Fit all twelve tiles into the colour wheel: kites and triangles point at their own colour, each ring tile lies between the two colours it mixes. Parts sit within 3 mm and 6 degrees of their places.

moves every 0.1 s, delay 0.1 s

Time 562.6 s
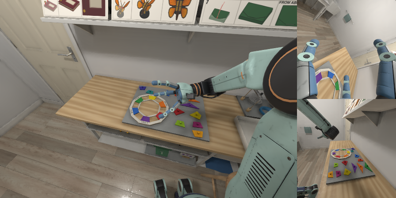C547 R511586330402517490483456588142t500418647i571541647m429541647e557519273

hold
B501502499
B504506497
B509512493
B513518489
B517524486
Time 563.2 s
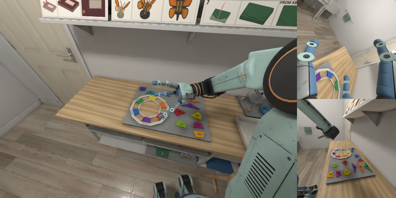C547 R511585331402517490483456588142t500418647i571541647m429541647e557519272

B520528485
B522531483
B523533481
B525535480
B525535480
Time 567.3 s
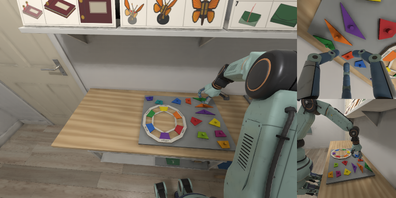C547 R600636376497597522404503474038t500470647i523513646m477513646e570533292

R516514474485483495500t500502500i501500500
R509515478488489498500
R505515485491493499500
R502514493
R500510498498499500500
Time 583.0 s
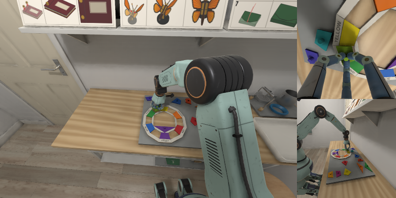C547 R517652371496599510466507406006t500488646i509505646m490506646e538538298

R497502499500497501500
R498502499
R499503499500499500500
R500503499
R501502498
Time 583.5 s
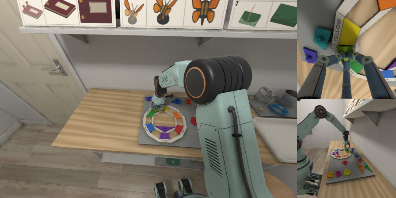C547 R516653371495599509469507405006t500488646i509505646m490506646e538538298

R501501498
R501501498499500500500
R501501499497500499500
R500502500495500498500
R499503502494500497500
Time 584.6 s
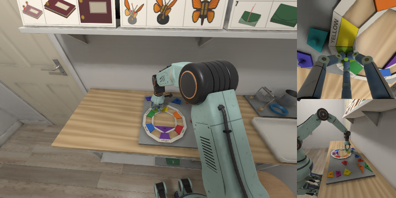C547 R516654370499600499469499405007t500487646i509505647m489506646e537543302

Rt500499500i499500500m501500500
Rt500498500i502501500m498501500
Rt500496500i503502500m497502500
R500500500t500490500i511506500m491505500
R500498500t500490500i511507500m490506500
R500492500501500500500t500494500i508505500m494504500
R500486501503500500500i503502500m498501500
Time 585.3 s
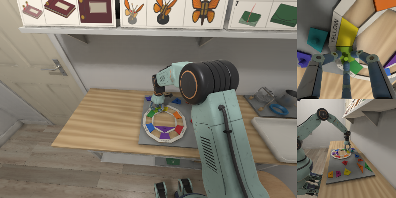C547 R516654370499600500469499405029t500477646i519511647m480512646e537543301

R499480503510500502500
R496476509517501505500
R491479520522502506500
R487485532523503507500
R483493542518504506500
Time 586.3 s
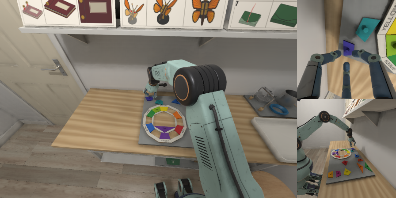C547 R505645400493596527459522411032t500476646i521512647m480512646e534547304

R497510510485501495500
R498508504492501497500
R500504501497501499500
R500502500499500500500
hold
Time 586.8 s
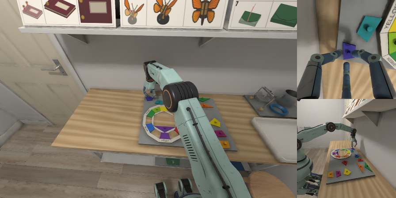C547 R504649403499600508458507409032t500476646i521512647m480512646e529570316

hold
hold
R499504499t500502500i498499500m501499500
R498509498t500504500i496497500m504498500
R498513498t500504500i496497500
R498514498t500504500i495497500m504498500
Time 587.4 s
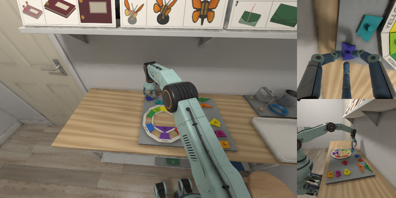C547 R504651402499600508459507409028t500478646i519511647m481511646e529571316

R499510499t500504500i495498500m504498500
R500507500t500504500i495498500m504498500
Rt500504500i495497500m504498500
R500501500t500504500i495497500m504497500
Rt500504500i495497499m504497500
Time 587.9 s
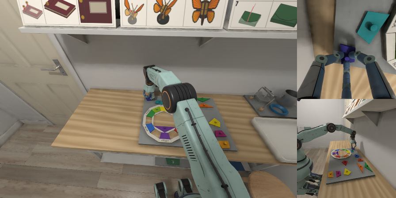C547 R503656402499600508459507409014t500484646i513507647m487508646e529572317

Rt500504500i499499499m500499500
Rt500502499i495498498m504498498
Rt500507496i488493493m512494493
Rt500513493i480489488m519489488
R500496500t500515492i479488486m521489487
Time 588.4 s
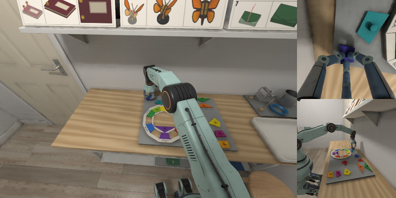C547 R503656402499600508459507409008t500487646i510506647m488506646e529572317

R500490500m520489487
R500484499500501500500
R500481497500504500500
R501479491500513500500i480490487
R501482483500523500500
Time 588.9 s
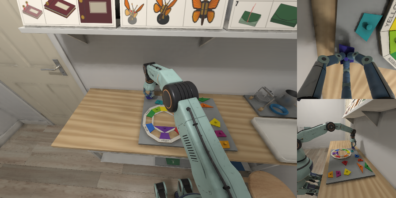C547 R503650401499600508456507410007t500488646i509505646m489506646e529569316

R502488476500533500500
R503494471500541500500
R503497469500545500500
R503499468500545500500
R503500468500546500500
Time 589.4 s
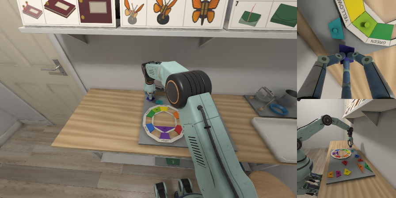C547 R505644388504600507411507455007t500488646i509505646m489506646e530553307

R503500468500546500500
R503500468499546500500
R503500468499546500500
R503500468499546500500
R503499469500545500500
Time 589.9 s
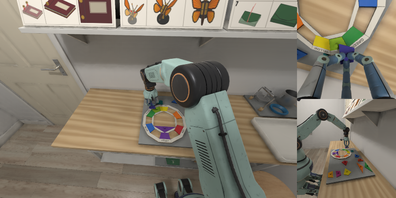C547 R506644370508600501408507538007t500488646i509505646m489506646e531542299

R504499469500545500500
R504500468500546500500
R504500468500546500500
R504500468499547500500
R504500469499546501500
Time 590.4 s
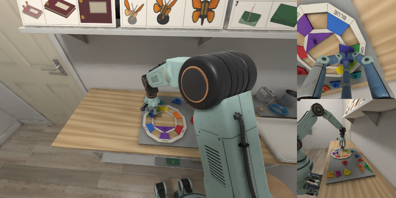C547 R508644353506600496469506595007t500488646i509505646m489506646e533533290

R504500468499546501500
R504499467498546500500
R504500468497545500500
R503502470497544501500
R503504471497541501500
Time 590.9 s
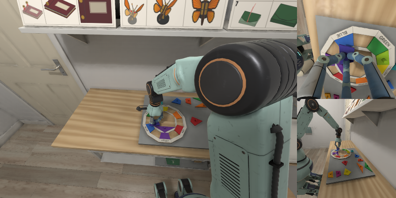C547 R510644335499600490552509585007t500488646i509505646m489506646e537525282

R503506476497534500500
R503509482497526500500
R501510490497515501500
R500510495498507501500
R500508499499502500500
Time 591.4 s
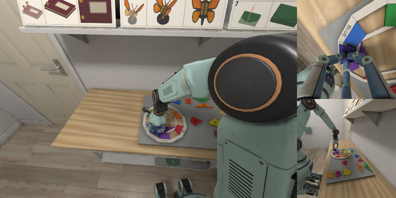C547 R511648324491599488589513544007t500488646i509505646m489506646e540523278

R501505499
R500502500
R500501500
hold
hold
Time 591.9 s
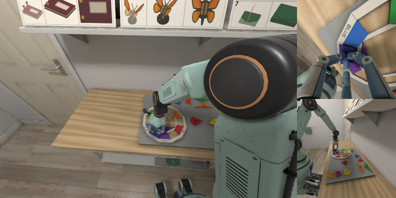C547 R511651324491599487590514542007t500488646i509505646m489506646e539524279

hold
R503502500501501501500
R505503500502502501500
R504504500
R501504500
R500504501
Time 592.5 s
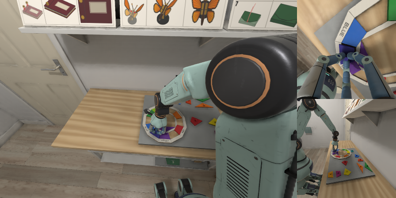C547 R512652324490599489590514541007t500488646i509505646m489506646e540523279

R501503502
R502501502
R502501502
R501501501502500499500
R499502500505500497500t500515491i481490487m519489487
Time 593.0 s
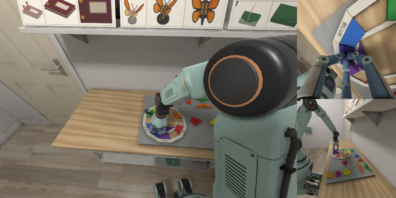C547 R513653325490599489590513541007t500488646i509505646m489506646e540524281

R498503498506500496500
R499503498506500496500
hold
R500501500
hold
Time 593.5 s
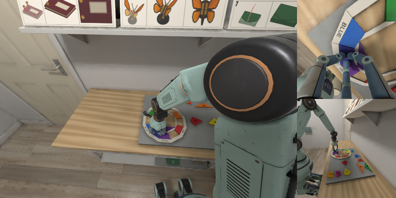C547 R513654324496600497591505541006t500488645i509505646m489506646e538523278

hold
R500500500t500508496i490495494m510494494
Rt500500501i499500500m501500500
R500500500t500498500i502501500m498501500
Rt500496500i503502500m497502500
R500499500t500490499i511506499m492505499
R500498500t500489500i511506500m491505500
R500493500t500494500i508504500m494504500
R501487501501500500500t500498501
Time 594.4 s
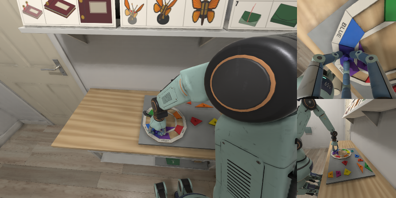C547 R513654324496600497591505541026t500478646i518510646m482510646e539523278

R505480503503500501500i500501500
R512476506505501501500
R525479514508502502500
R538485522511503502500
R548492527513504501500
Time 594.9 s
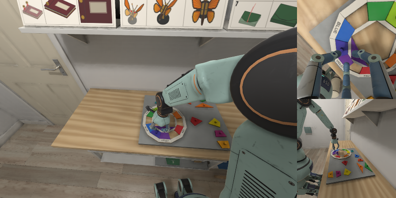C547 R519644328494600505591504540032t500476647i521512646m479512646e544518270

R553497530514504500500
R554500531513504498500
R555501532511504496500
R554501533508504495500
R555500534505504495500
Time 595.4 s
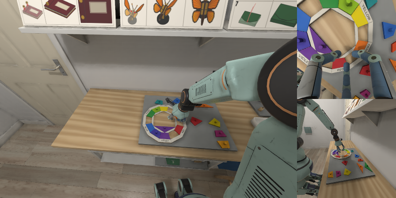C547 R546642344496596528594495534032t500476647i520512646m479512646e551517269

R555501533502504495500
R556501533500504496500
R555501533497504497500
R554501533494504497500
R554501534491504498500
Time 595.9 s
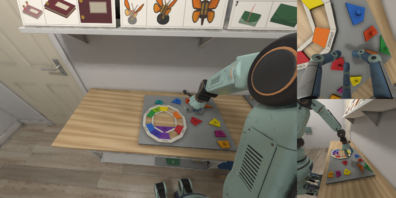C547 R577642362504595530596488527032t500476647i520512646m479512646e559524281

R554502534489504500500
R550507530488503502500
R541511525488503503500
R529513519489502503500
R518513512492501502500
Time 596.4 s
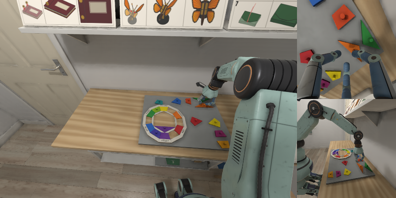C547 R603644378502600509597496523032t500476647i520512646m479512646e573543301

R509510506495501501500
R503507502
hold
R500501500
R500500500
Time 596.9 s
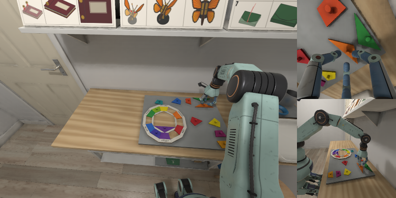C547 R608649381500600500598500522032t500476647i520512646m479512646e578553307

hold
hold
R501505501t500505500i496497500m503498500
R501510502
R501513502t500505500m503498501
R500514501t500505500i496498500m503498500
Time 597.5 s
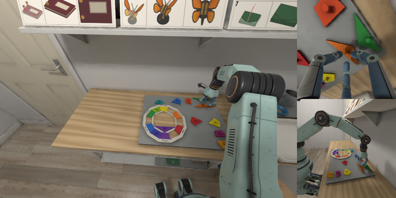C547 R609652382500600500598500522025t500480647i517510646m481511646e578554308

R500511501t500505500i496498500m504498500
R500507500t500505500i496498500m504497500
R500504500t500505500i496497500m504498500
Rt500505500i496497500m504498500
R500500500t500505500i496497500m504497500
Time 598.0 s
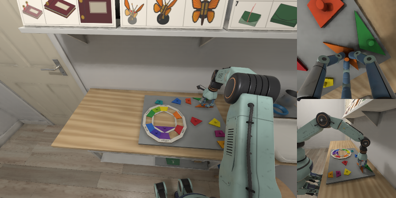C547 R609656382500600500598500522012t500488647i512507647m486508647e579557309

Rt500501500i498499500m500499500
Rt500506496i492496495m508495495
Rt500512493i485492490m515491490
R500499500t500517490i480489486m521489486
R500496500t500516491i481489487m520489487
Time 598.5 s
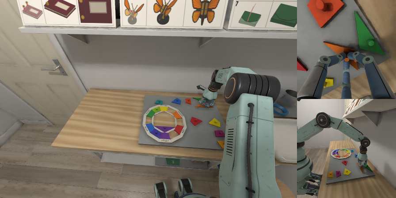C547 R609656382500600500598500522007t500490646i510506646m488507646e579557309

R500491500
R499485499500501500500
R495480498500503500500
R483480492500508500500
R469483487500514500500
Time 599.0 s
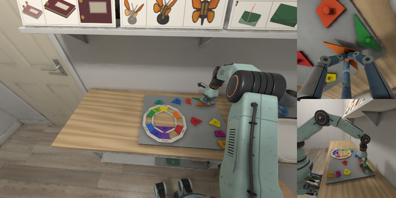C547 R607649381500600500598500518006t500491646i510505646m488507646e577554308

R454488481500520500500
R445494476499525500500
R442498474499527501500
R439499473499528502500
R439500473498528504500
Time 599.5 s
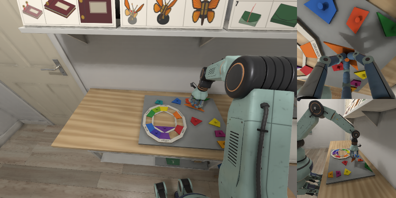C547 R580645369500600500597500475006t500491646i510505646m488507646e565538299

R441500474496528505500
R443502475495527505500
R445504476495526506500
R456507481495521506500
R468509486496515505500
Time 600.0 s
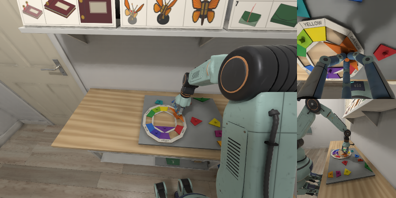C547 R549646356490599495573504432006t500491646i510505646m488507646e553530291

R480510492497509504500
R490510496498505503500
R497508499
R500505500499500501500
hold
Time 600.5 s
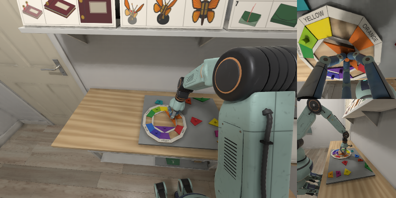C547 R541651352485599493564504423006t500491646i510505646m488507646e551531292

R500501501
Rt500514492i481491488
hold
hold
R499501502500498502500
